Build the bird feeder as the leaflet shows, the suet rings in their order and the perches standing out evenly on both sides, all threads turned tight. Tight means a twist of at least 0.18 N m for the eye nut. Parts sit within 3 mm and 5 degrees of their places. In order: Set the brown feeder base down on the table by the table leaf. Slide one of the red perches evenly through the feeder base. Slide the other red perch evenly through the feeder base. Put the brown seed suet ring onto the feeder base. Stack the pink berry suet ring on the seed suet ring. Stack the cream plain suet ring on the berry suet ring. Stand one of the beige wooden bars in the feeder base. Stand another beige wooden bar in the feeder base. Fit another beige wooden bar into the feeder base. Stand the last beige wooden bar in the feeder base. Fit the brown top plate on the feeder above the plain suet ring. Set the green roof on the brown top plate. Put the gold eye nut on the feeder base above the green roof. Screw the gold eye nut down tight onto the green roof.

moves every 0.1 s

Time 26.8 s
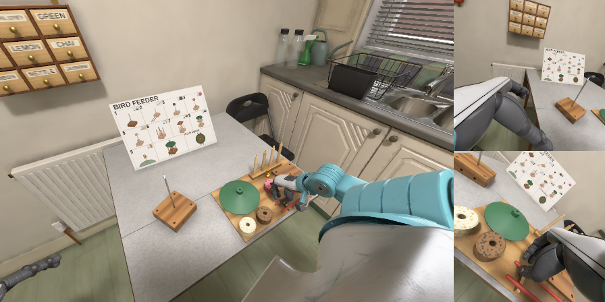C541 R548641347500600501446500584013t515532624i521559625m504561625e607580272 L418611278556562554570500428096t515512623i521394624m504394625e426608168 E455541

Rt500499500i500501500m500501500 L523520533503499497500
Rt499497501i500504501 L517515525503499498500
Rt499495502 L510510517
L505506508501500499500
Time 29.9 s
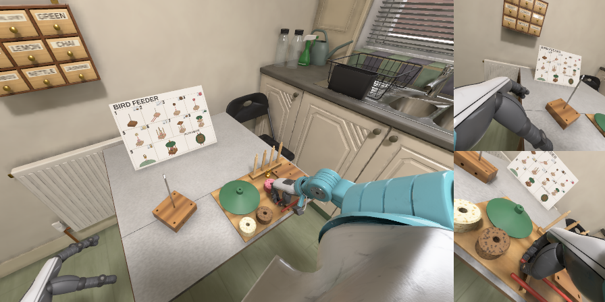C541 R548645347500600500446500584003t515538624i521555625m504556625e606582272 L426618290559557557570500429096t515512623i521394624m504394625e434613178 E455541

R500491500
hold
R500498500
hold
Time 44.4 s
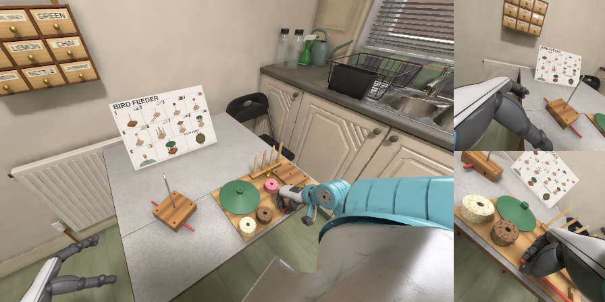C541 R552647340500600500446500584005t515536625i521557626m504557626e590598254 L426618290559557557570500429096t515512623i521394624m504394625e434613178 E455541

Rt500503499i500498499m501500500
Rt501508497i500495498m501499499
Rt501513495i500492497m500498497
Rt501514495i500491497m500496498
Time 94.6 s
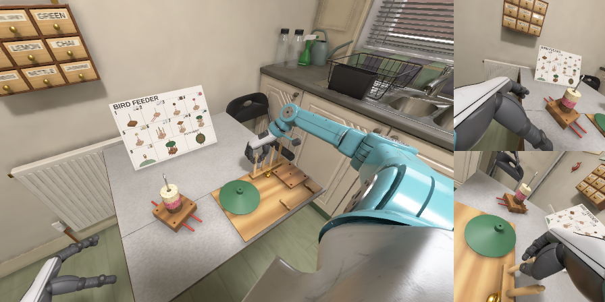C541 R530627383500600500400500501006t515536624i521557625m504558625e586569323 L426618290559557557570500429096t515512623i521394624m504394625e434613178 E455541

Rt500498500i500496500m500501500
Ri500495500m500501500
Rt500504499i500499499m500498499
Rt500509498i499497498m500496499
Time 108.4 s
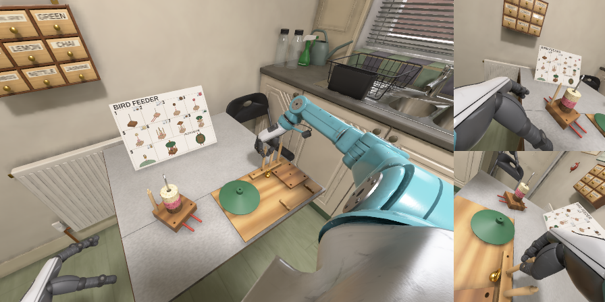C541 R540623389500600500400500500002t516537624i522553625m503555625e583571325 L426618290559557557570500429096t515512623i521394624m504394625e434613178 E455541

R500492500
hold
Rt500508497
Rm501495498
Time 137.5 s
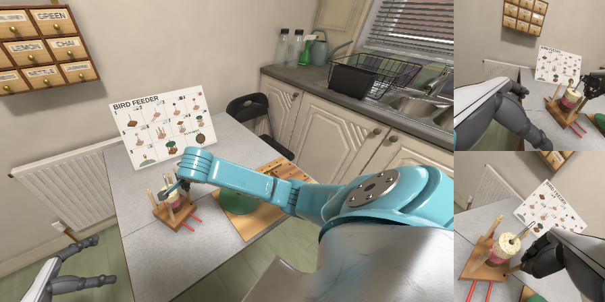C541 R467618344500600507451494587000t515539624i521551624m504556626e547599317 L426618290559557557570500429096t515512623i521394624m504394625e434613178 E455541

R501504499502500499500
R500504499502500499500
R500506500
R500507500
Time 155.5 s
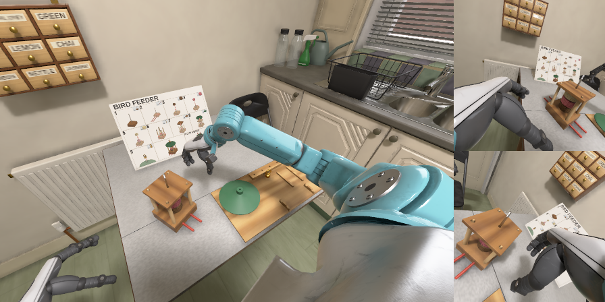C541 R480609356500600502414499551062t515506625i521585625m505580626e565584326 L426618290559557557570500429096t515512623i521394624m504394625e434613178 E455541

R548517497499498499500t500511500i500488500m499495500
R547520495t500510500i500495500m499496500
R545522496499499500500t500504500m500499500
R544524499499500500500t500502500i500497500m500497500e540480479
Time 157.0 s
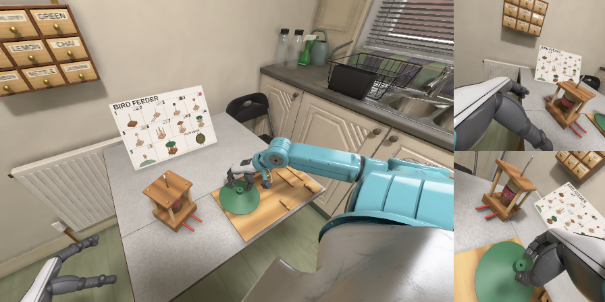C541 R513633356500600501414500550040t515520624i521574625m504574625e596575310 L426618290559557557570500429096t515512623i521394624m504394625e434613178 E455541

hold
R499507499499501500500
R499513499t500503500i500498500m500498500
R499515500t500502500i500499500m500499500
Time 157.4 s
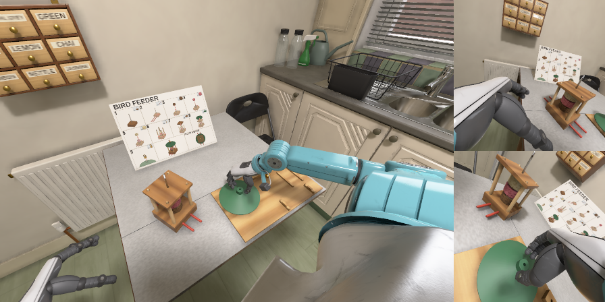C541 R512637356501600500414501551037t515521624i521573625m504573625e595576309 L426618290559557557570500429096t515512623i521394624m504394625e434613178 E455541

R499513500t500506499i500496500m500498500
R500508500t500503500m500496500
Rt500504500m500499500
Rt499500500m500499500
R500500500t500502500i500498500m500499500
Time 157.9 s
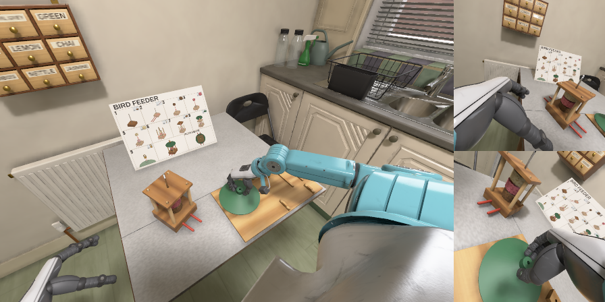C541 R512640356500600500414501551030t515525624i521570625m504571625e594578309 L426618290559557557570500429096t515512623i521394624m504394625e434613178 E455541

Rt500506499i500495499m500497500
Rt500504500i500496500m500496500
Rt500503500i500496500m500496500
Rt500497500m500495500
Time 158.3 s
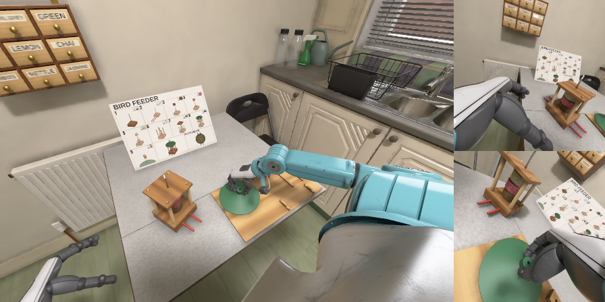C541 R512640356500600500414501551022t515529624i521565625m504566625e594578309 L426618290559557557570500429096t515512623i521394624m504394625e434613178 E455541

Ri500496500m500495500
Rt500498500i500496500m500495500
Ri500496500m500501500
Ri500495500
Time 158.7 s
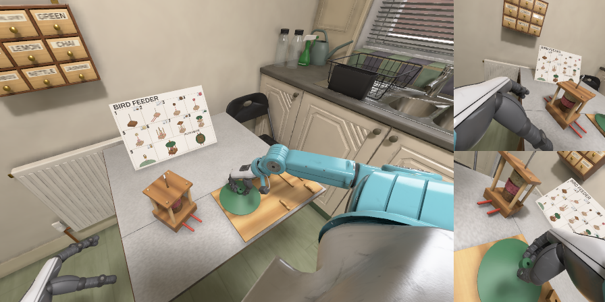C541 R512640356500600500414501551022t515526624i521561625m504564625e594578309 L426618290559557557570500429096t515512623i521394624m504394625e434613178 E455541

Rt500502500i500499500m500499500
Rt500506499i500497499m500496499
hold
R500499500t500506499i500496499m500497499
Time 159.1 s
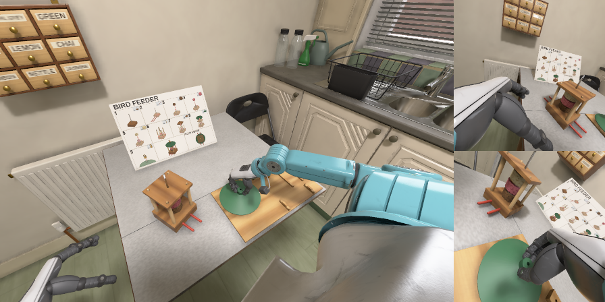C541 R512640356500600500414501551019t515527624i521560625m504562625e594578309 L426618290559557557570500429096t515512623i521394624m504394625e434613178 E455541

R500496500t501507499
R500492500t501508498i499495498m500496499
R500490500t501508498i499495498
R500490500t500509498i499494498m501495499
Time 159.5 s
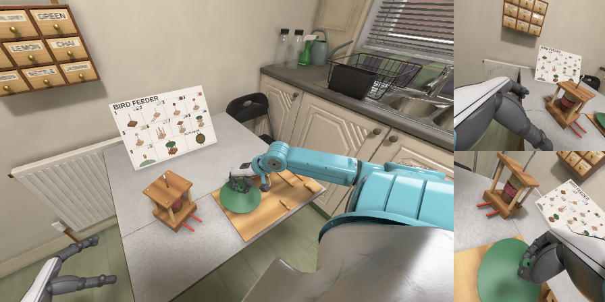C541 R512637356501600500414501551018t516528624i521560625m504562625e595577309 L426618290559557557570500429096t515512623i521394624m504394625e434613178 E455541

R499493500t500510498
R499496500t500511497i500493498
Rt500513497m500495498
Ri500492498m500494498
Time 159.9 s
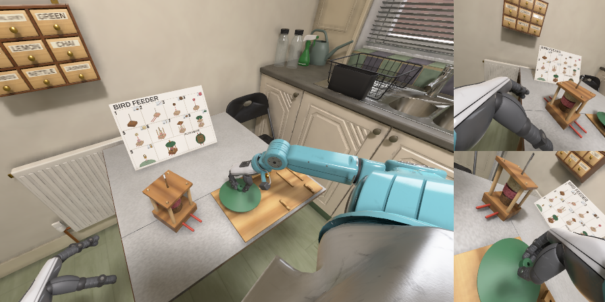C541 R512635356500600500414501551017t515528624i521559625m504562626e595576310 L426618290559557557570500429096t515512623i521394624m504394625e434613178 E455541

hold
hold
Rm500494497
hold
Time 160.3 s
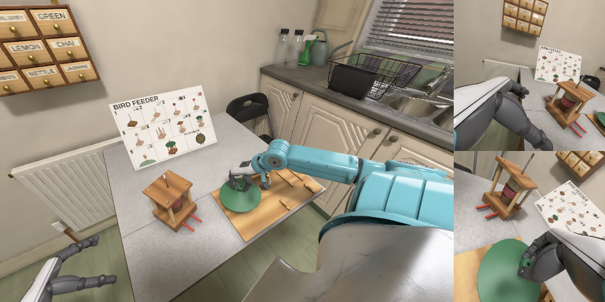C541 R512635356500600500414501551017t515528624i522558625m504561626e595576310 L426618290559557557570500429096t515512623i521394624m504394625e434613178 E455541

hold
R499489500
R496477499500499501500
R489466498
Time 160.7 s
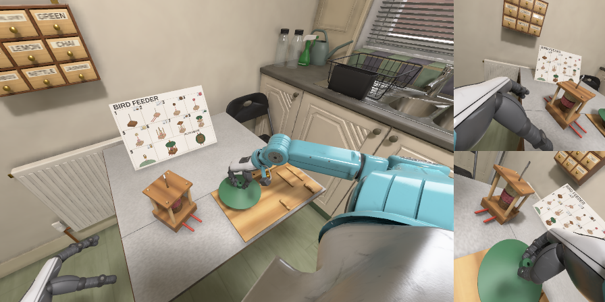C541 R511629356500600500414500550017t515528624i522558625m504561625e596574311 L426618290559557557570500429096t515512623i521394624m504394625e434613178 E455541

R482460497500499500500
R476456496500498500500
R473455495500497500500
R472455495501496500500
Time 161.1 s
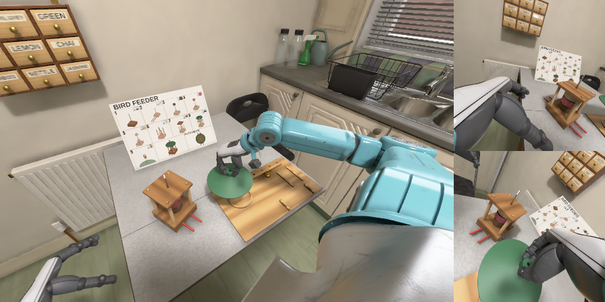C541 R502613354500600500412500548017t515528624i522558625m504561625e592568319 L426618290559557557570500429096t515512623i521394624m504394625e434613178 E455541

R472455495501496500500
R471456494500495501500
R469457493500493501500
R464462491501492501500
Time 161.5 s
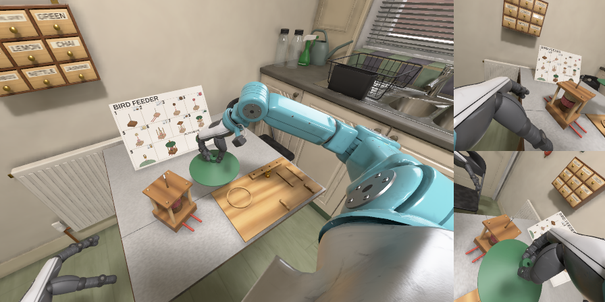C541 R488592351500600501408499540017t515528624i522558625m504561625e579568328 L426618290559557557570500429096t515512623i521394624m504394625e434613178 E455541

R459469488501493501500
R454477486501494501500
R452484484501494501500
R452491484501495501500
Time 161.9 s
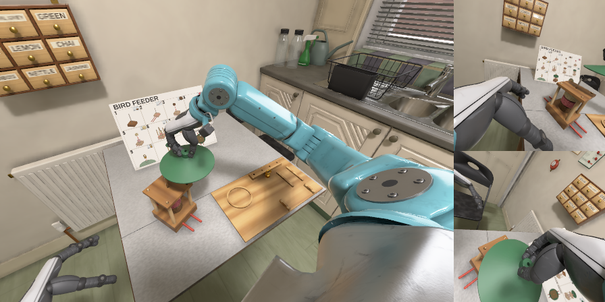C541 R468583345499600502405498531017t515528624i522558625m504561625e556572335 L426618290559557557570500429096t515512623i521394624m504394625e434613178 E455541

R455497485501496500500
R463501487501497500500
R473504490501498501500
R485508495
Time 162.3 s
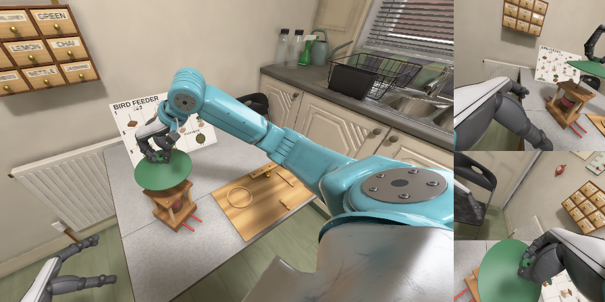C541 R454585341499600503404498527017t515528624i522558625m504561625e540574336 L426618290559557557570500429096t515512623i521394624m504394625e434613178 E455541

R495510498
R500507500
R500503500
hold
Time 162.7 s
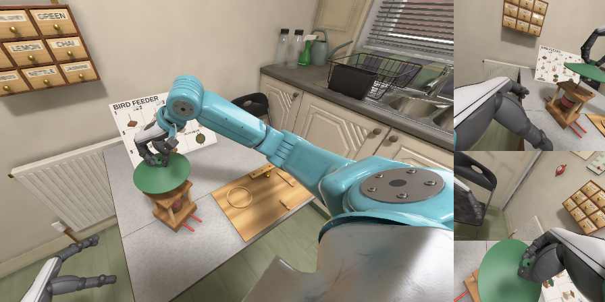C541 R453587340498600503404497527017t515528624i522558625m504561625e539576335 L426618290559557557570500429096t515512623i521394624m504394625e434613178 E455541

R500500500
hold
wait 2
R500500500499500499500
R500501501498500499500
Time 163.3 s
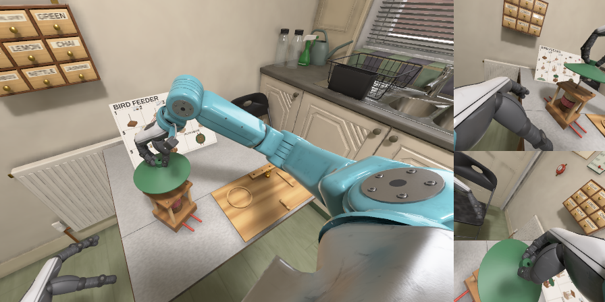C541 R453587340499600502404498527017t515528624i522558625m504561625e539576335 L426618290559557557570500429096t515512623i521394624m504394625e434613178 E455541

R499502501497500499500
R499504501
R500506500
R500509500
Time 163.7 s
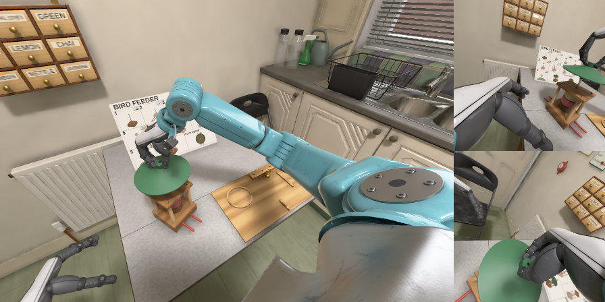C541 R453590341500600500404500527017t515528624i522558625m504561625e539576335 L426618290559557557570500429096t515512623i521394624m504394625e434613178 E455541

R500514500
R500520500
R501523500
R501524500
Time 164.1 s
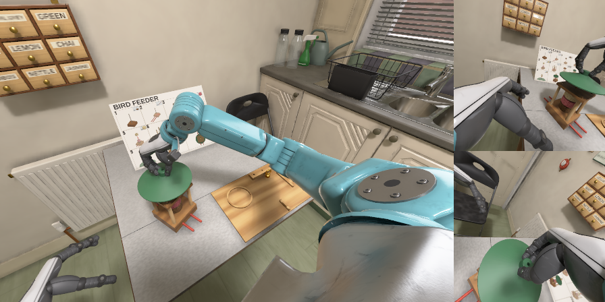C541 R453598341500600500404500527017t515528624i522558625m504561625e542580333 L426618290559557557570500429096t515512623i521394624m504394625e434613178 E455541

R500520500
R500514500
R500508500
R500503500
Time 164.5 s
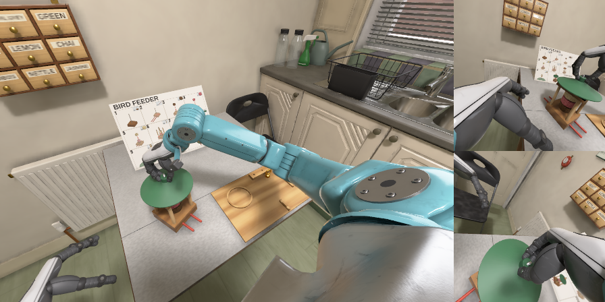C541 R453604341500600500404500527017t515528624i522558625m504561625e543582331 L426618290559557557570500429096t515512623i521394624m504394625e434613178 E455541

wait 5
Lt500501500i500498500
Lt500507497i500492496m500495498
Lt498514492i500483490m500489493
Lt500519488i500480486m500481487
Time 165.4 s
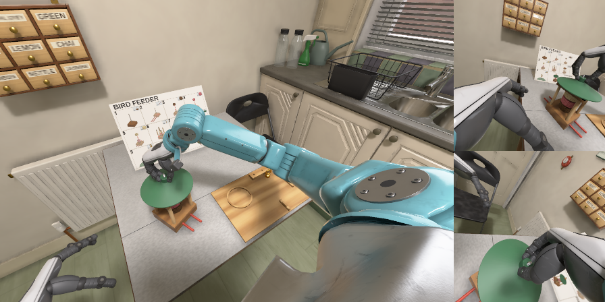C541 R453604341500600500404500527017t515528624i522558625m504561625e543582331 L426618290559557557570500429096t514522618i521385620m504386621e434613178 E455541

Rt501513496i499494497m501494497 Lt502517487i500482485m500481486
Lt500511490m500488490
Lt500505495m500494495
Lt498502498i500498498
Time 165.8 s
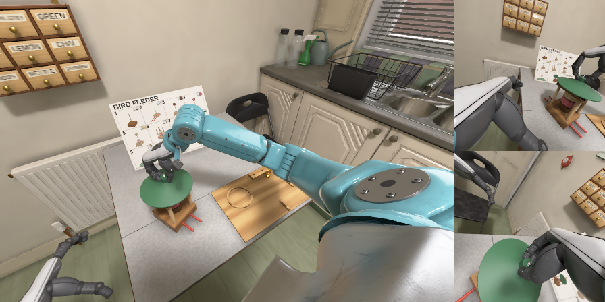C541 R453604341500600500404500527017t516528624i521559625m504561625e543582331 L426618290559557557570500429096t515536607i521371607m504370609e434613178 E455541

Lt500501499
R500500500t500507498i500497499m500497499 L500494500t500495505i500505505m500506505
Rt500500501i500499500m500499500 L500483501t501489509i500511510m500512510
R500494500t500499500i500501500m500501500 L501469505500499500500t501489509i500511509
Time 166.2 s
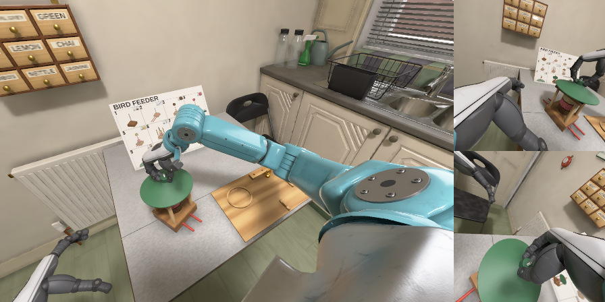C541 R453604341500600500404500527019t515527625i522559625m504562626e543582331 L426613290559557557570500429096t515529613i521378614m504378616e433613179 E455541

R500484500t500499500i500502500m500502500 L503457510500498500500t501494504i500503501m500502500
R503476502500501501500t500501500i500501500m500500499 L505450514500498500500t500504497i500503502m500502501
R509472505500504501500t500499500i500504500m500503500 L507449519501498500500t500502498e485492539
R519474512501508502500t499500500i500505500m500503500 L509450523501497500500t499500500e478487541
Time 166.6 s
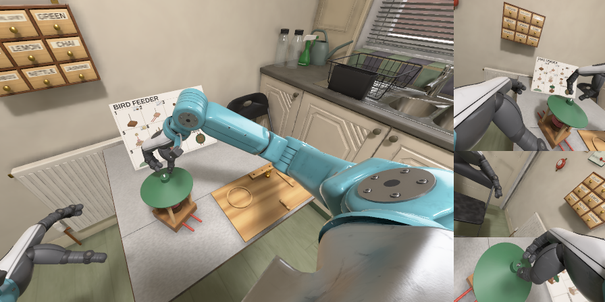C541 R455593342498600501405498531022t516526625i522562625m504564625e543579333 L428592297556557560573500431096t515529613i521382617m504381618e429611192 E455541

R532481519502511502500m500503500 L510451525500495500500t500497502e471479541
R541491524503512503500t500501500 L513453526500494499500t500497502e469473542
R545498527503513503500i500501500m500501500 L516455528501492499500t500497502i500502501m500501501e472468543
R545506526503514503500 L518464527501489500500t500489505i500509504m500506502e481469542
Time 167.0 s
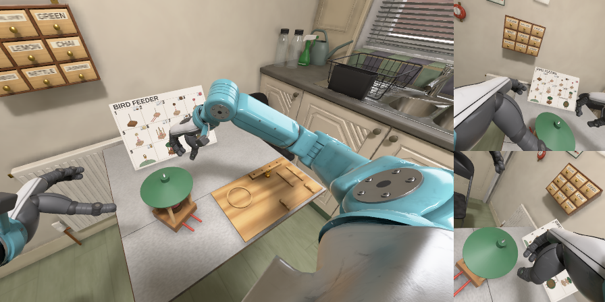C541 R473590353494600506413492548024t515527624i522565625m504566625e560575333 L434572309550556566580500440096t515524616i521384618m504382618e417600210 E455541

R544513525503514503500 L521475524501486500500t500499500i500500499m500501500e492473538
R543520523504514503500e551489482 L523492519501484499500i500497498m500499499e501482530
R542524522504514504500e548487480 L523510513501482499500m500497499e509492521
R541528520503514503500 L521527508501483500500e518506510
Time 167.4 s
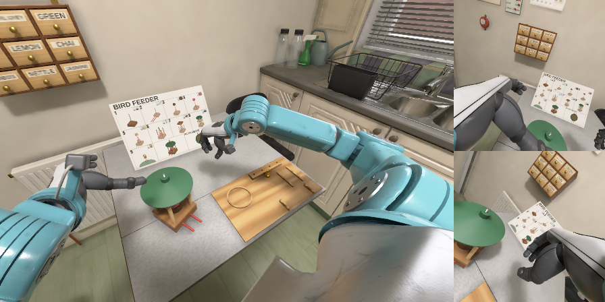C541 R491599363490599513425485565024t515527624i522566625m504566625e581570326 L443572317533555577592500461096t515523616i521383617m504383618e417592223 E455541

R540529518503513503500 L517541504501487500500t500501500e522518497
R540530517503512503500e530498475 L511551502500492500500e519522485
R540531516503512502500 L505555501500496500500e511520478
R542530516502512502500 L500556502500501500500e503516473
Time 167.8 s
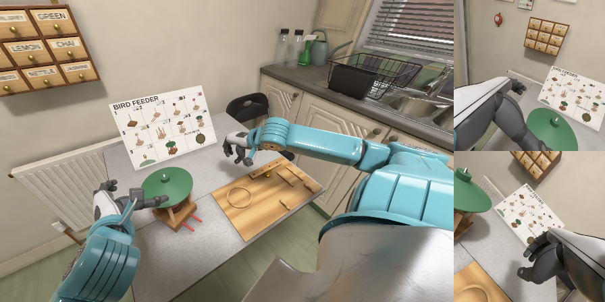C541 R508611370489598518439479576024t515527624i522566625m504566625e595569315 L447593318524555580596501471096t515524617i521383617m504382618e424600219 E455541

R543528517502512502500 L496556502500505499500e497513472
R544528517503512502500 L493555503500507499500e493509474
R543528517503511502500 L490555503501509500500e491505477
R543527517503511502500 L489555504500511500500e490501481
